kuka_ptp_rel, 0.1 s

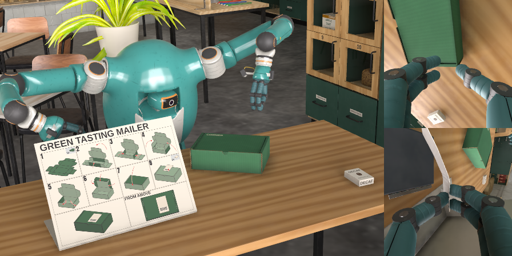R joints 80 94 -53 81 151 -82 -88, 511 -326 954, -1 81 -59, -2 59 81, 0, tips 0 -6 144, 12 7 146, -12 7 146. L joints 90 118 -50 130 116 -68 -3, 404 311 963, 23 -23 -94, -69 64 -33, 21, tips 0 20 145, 12 -18 147, -12 -18 147. Torso joints 373. Base. Camera 2252 -421 1608, -91 24 -34, 27 96 -5

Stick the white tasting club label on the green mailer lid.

R: PTP_REL {A1 1.63, A2 0.39, A3 -1.62, A4 4.40, A5 0.05, A6 4.40, A7 2.61}
L: PTP_REL {A1 -0.11, A2 -0.08, A3 -0.11, A4 0.00, A5 -0.12, A6 0.11, A7 0.00}
L: GRIP(21.3)
